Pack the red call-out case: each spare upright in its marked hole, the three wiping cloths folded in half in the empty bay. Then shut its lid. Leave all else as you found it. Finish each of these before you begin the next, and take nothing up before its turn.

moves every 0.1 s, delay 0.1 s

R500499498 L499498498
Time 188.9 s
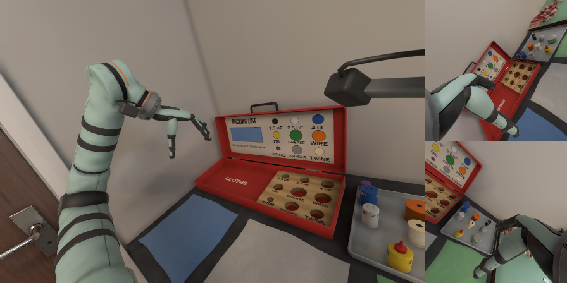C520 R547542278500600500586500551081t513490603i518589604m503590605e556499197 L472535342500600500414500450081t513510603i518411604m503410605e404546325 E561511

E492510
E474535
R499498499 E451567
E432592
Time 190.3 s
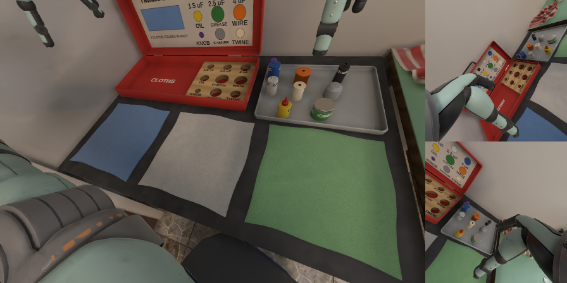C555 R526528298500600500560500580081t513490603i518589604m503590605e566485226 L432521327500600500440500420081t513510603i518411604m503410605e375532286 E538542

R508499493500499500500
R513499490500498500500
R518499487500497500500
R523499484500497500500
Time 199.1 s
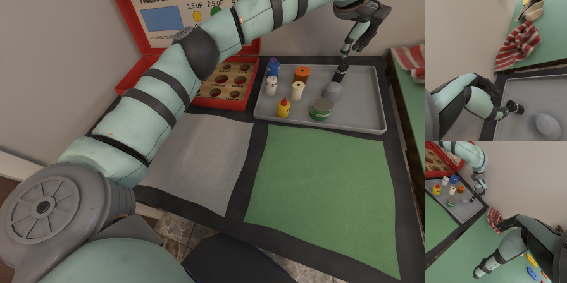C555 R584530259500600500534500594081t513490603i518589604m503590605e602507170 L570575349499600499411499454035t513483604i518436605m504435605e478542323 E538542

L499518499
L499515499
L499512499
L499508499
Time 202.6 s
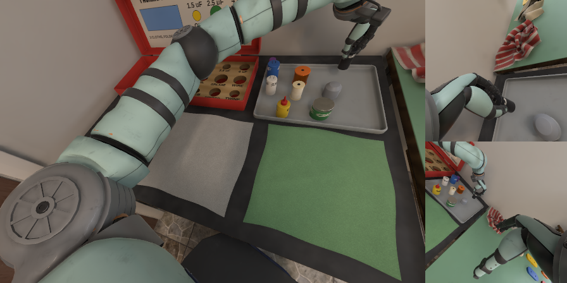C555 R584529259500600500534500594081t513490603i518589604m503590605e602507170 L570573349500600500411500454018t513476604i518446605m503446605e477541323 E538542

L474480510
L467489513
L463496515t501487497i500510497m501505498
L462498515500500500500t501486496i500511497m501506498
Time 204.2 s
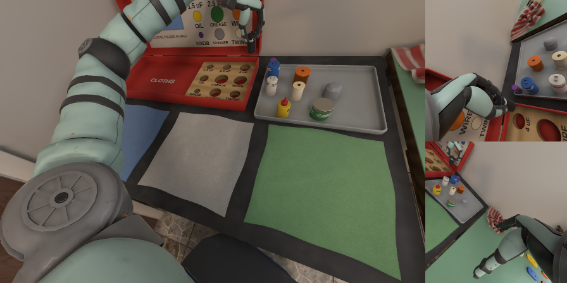C555 R584530259500600500534500594081t513490603i518589604m503590605e603507170 L510565376500600500411500454018t513477605i518446605m503446605e428539329 E538542

L462498515
L463498515
L464498514
L465499513t501487496i499509497m500505498
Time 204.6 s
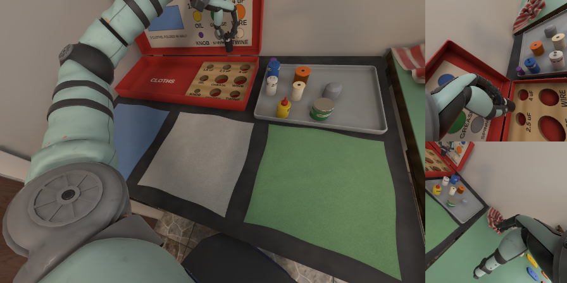C555 R584530259500600500534500594081t513490603i518589604m503590605e603507170 L494565383500600500411500454018t513477605i518446605m503446605e420539326 E538542

L467502513t501488497i500508498
L472508511t501487496i500509498
L479515508t501485496i500510497m501505498
L487518505t501487496i499509497
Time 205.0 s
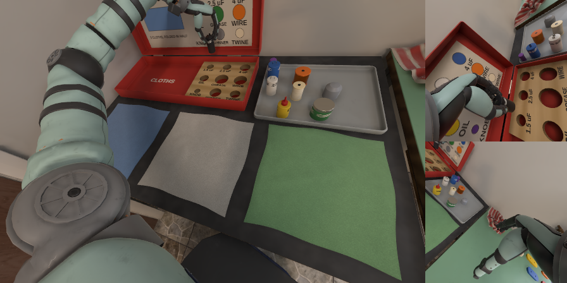C555 R584530259500600500534500594081t513490603i518589604m503590605e603507170 L480567389500600500411500454018t513477604i518446605m503446605e414539324 E538542

L494519501t501488497i499507498
L498518499
L499514499m500504499
L500510498
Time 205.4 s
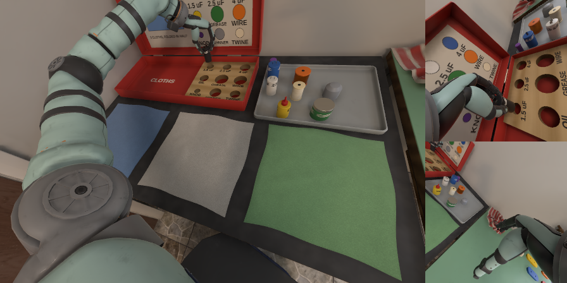C555 R584530259500600500534500594081t513490603i518589604m503590605e603507170 L476576391500600500411500454018t513477605i518446605m504446605e412542323 E538542

L500506498
hold
hold
hold
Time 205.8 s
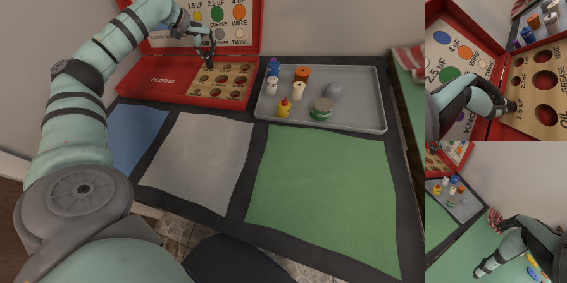C555 R584530259500600500534500594081t513490603i518589604m503590605e603507170 L476580391500600500411500454018t513477605i518446605m503446605e412544323 E538542

hold
hold
L501498499
hold
L500498498
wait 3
L500499499
L500500499
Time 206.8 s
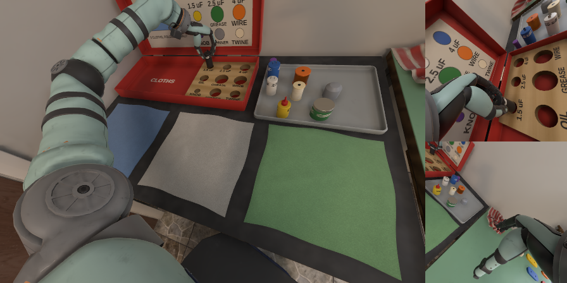C555 R584530259500600500534500594081t513490603i518589604m503590605e603507170 L476580391500600500411500454018t513477605i518446605m503446605e412544323 E538542

L500502498
L500503498
L500503499
L500503499
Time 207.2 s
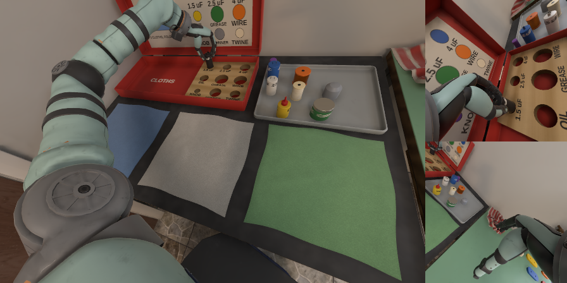C555 R584530259500600500534500594081t513490603i518589604m503590605e603507170 L476581391500600500411500454018t513477605i518446605m503446605e412544323 E538542

L500504498
L500504498
L500503499
L500503499
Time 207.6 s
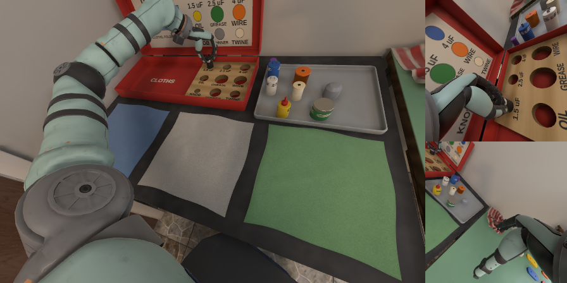C555 R584530259500600500534500594081t513490603i518589604m503590605e603507170 L476584391500600500411500454018t513477605i518446605m503446605e411545323 E538542

L500502498
L500501498
hold
hold
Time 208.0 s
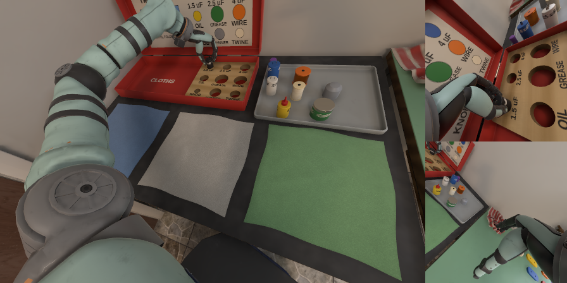C555 R584530259500600500534500594081t513490603i518589604m503590605e603507170 L476586391500600500411500454018t513477605i518446605m503446605e411546323 E538542

hold
Lt501494499i500504499m500503499
Lt500499500i500501500m500501500
Lt500501500i500499500m500499500
Lt500501500i500498500m500498500
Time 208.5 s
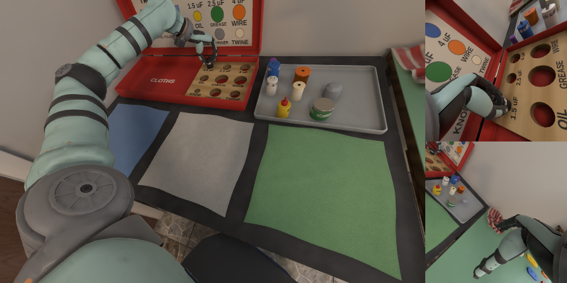C555 R584530259500600500534500594081t513490603i518589604m503590605e603507170 L476586391500600500411500454020t513478605i518446606m503446605e411546323 E538542

Lt500502500i500497500m500497500
Lt500502500i500497500m500497500
Lt500505500i500494500m500494500
Lt500503500
Lm500497500
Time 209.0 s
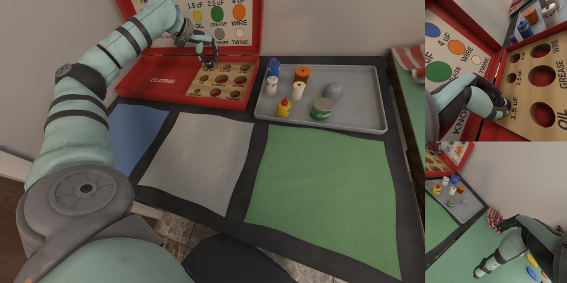C555 R584530259500600500534500594081t513490603i518589604m503590605e603507170 L476586391500600500411500454030t513482605i518440606m503440606e411546323 E538542

hold
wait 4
L499495499t500504500i499496500m500496500
L499491499t500506500i499495500m500494500
L500486499
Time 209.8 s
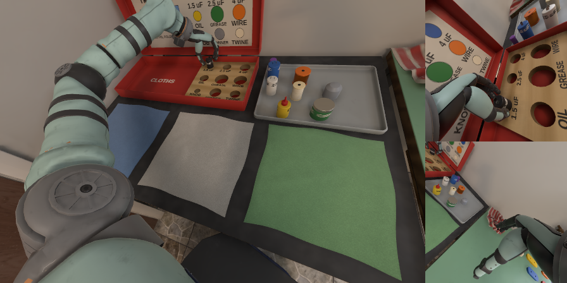C555 R584530259500600500534500594081t513490603i518589604m503590605e603507170 L476585391500600500411500454036t512485605i518436606m503436606e411546323 E538542

L500482498
L501477497e503490500
L504474495
L511477489
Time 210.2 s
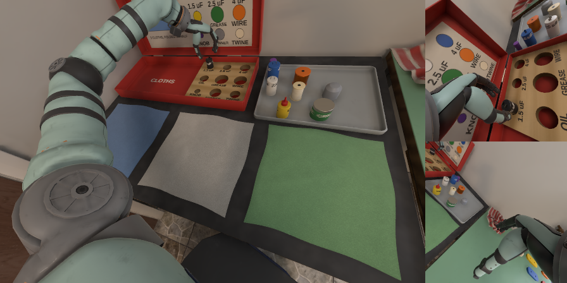C555 R584530259500600500534500594081t513490603i518589604m503590605e603507170 L477577390500600500411500454043t512488605i517433606m503432606e412543323 E538542

L518483483
L523490479
L526496475
L527498474
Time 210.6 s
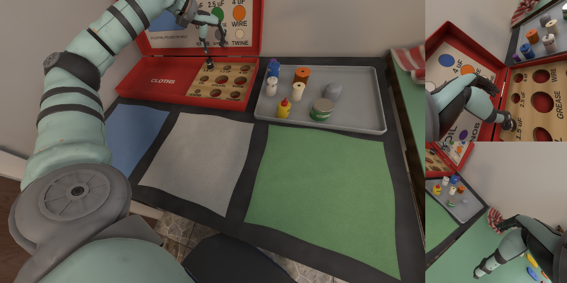C555 R585530259500600500534500594081t513490603i518589604m503590605e603507170 L485571383499600500411500454043t512489605i517433606m503432606e412540323 E538542

L527498475
L527498475
L527498474
L527498474
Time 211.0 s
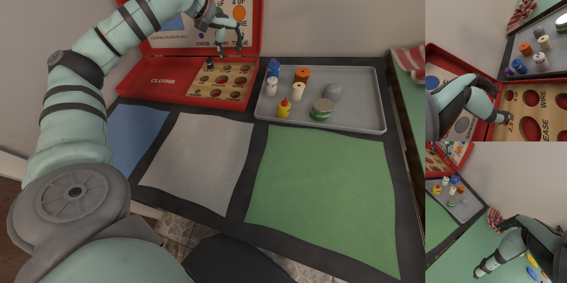C555 R585530259500600500534500594081t513490603i518589604m503590605e603507170 L498571372500600500411500453043t512489605i517433606m503432606e414540324 E538542

L527499475
L527498475
L526498475
L526498475
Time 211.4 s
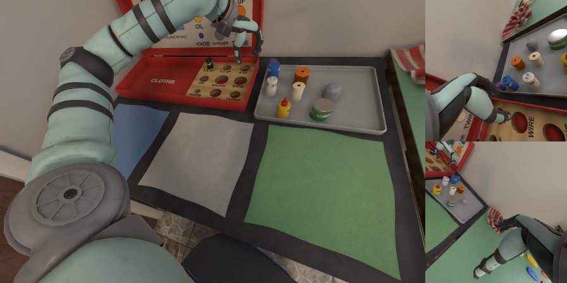C555 R585530259500600500534500594081t513490603i518589604m503590605e603507170 L510571361500600500411500453043t512489605i517433606m503432606e420540326 E538542

L526500475
L525504477
L521508480
L513516486
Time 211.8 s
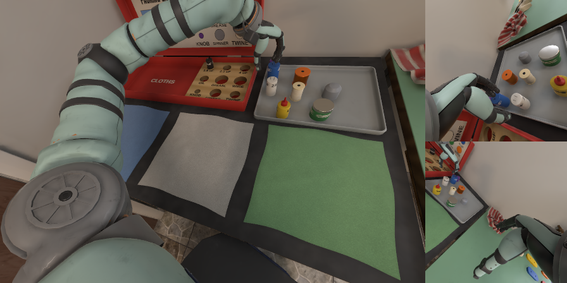C555 R584530259500600500534500594081t513490603i518589604m503590605e603507170 L521573351500600500411500453043t512489605i517433606m503432606e427541329 E538542

L506521493
L502521497
L500517498
L499512499
